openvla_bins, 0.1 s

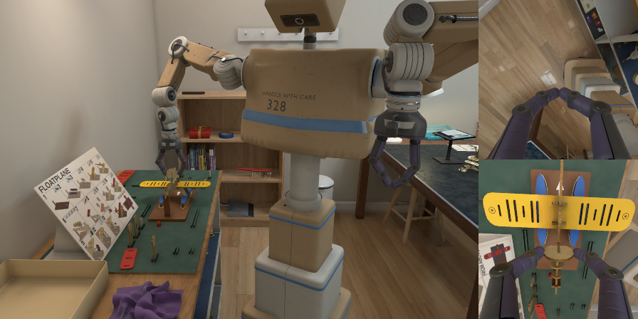R -275 50 1473, 0 95 31, 100 0 -3, 40, tips 0 -28 146, 0 29 146. L 312 44 735, 1 95 31, -85 -16 50, 0, tips 0 9 145, 0 -5 146. Base. Camera 667, -1 -95 -31

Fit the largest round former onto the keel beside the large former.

128 130 129 128 128 128 52 128 128 128 128 128 128 128 128 128 128 128 128 0 128 128 128 128 128 128 128 128 128
